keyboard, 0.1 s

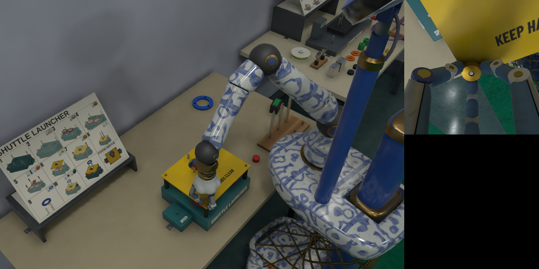R 15 1119 808, 0 100 0, 100 0 -9, 25, tips 0 -21 147, 19 11 146, -15 10 147. Base. Camera 2022, 0 70 71, 100 0 0

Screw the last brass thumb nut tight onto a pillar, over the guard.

> e12 x17 thumb 0 2 -1 index -3 -2 -2 middle 4 -2 -2
